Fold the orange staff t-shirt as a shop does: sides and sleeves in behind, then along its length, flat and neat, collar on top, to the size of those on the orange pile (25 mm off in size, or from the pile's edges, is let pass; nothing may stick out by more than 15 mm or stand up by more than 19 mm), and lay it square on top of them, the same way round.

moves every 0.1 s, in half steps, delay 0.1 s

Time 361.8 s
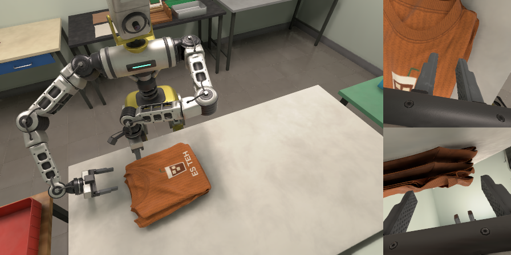C551 R402716349584538538459500591090e333651380 L430694364492598484457511590026e505635385

hold
R501498491503502501492 L506498492500500500514
R502496482505506502500 L512496485
R502496476506508504492e508494487 L516494480501500502500
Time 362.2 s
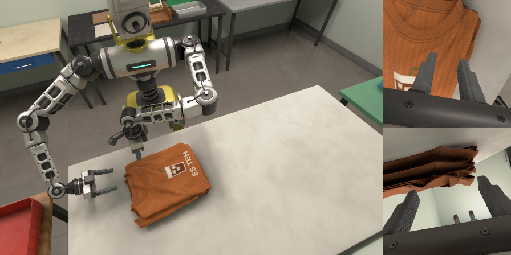C551 R402715347585538538460499591082e333651380 L431694363492598485457511590040e506634385

R502496474508508506500 L516494478
R503494472508510506492 L517496475
R505496471508510506500 L519496475498500501500
R506494468509512507492 L522496471
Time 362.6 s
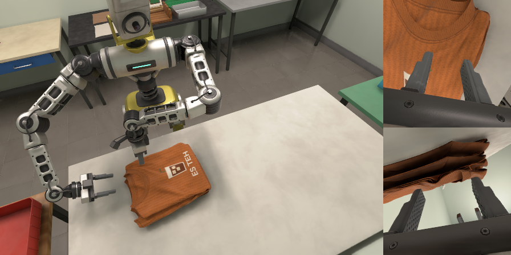C551 R402714342586539534466492594066e335650377 L434693358491598485457510590040e508634385

R507494466511512507500 L523496469499500503500
R507496464511512507492 L522496467
R508496461511514507500 L522498465e509492501
R508496461511514509492 L521498463e507494502
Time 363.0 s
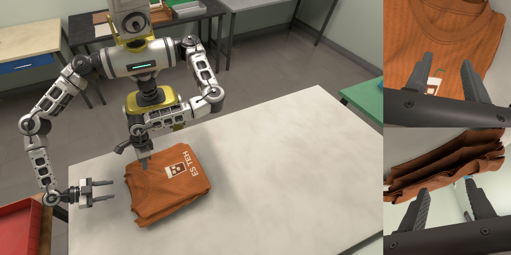C551 R404713334586541530475483595050e338650375 L439692351490598484457510590040e512634386

R510498463511514509500 L520498461498500501500e507496502
R512500462511514509500 L520500461499500503500e504498501
R514502461513516508500 L520500459
R514500461513516508500 L517500458
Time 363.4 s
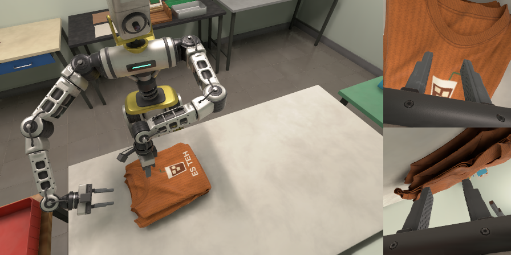C551 R407713324587544524489471595042e343650371 L444691342489598484457510590040e513632386

R515500463513516508500 L515502459498500501500
R515502463513516508497 L513506459
R517502464513516506500 L513508459498500501500
R517500464513516506500 L514510461
